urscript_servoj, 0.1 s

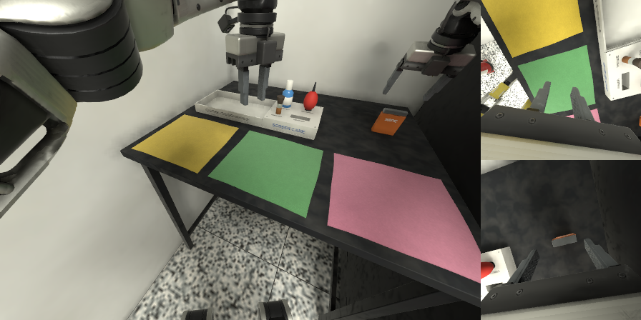R joints 113 47 -108 36 -86 86 -160, 574 -538 942, 25 -15 -96, -54 -84 -1, 88. L joints 115 -18 -105 27 121 -101 72, 516 -73 967, 0 0 -100, 47 -88 0, 40. Torso joints 242. Base. Head -5 42. Camera 123 -8 1122, 74 -7 -67, -9 -100 0
servoj([1.9775, 0.8188, -1.8814, 0.6253, -1.4928, 1.5032, -2.7938]) # right
rq_move(50) # right
servoj([2.0089, -0.3138, -1.8362, 0.4635, 2.1123, -1.7664, 1.2625]) # left
rq_move(163) # left
set_torso([0.242])
set_base([0.000, 0.000, 0.0000])
set_head([-0.0885, 0.7346])

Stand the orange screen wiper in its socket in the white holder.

servoj([1.9569, 0.8637, -1.8873, 0.7011, -1.5113, 1.4551, -2.7608]) # right
servoj([2.0096, -0.3127, -1.8361, 0.4662, 2.1124, -1.7659, 1.2637]) # left
set_base([0.000, 0.000, 0.0002])
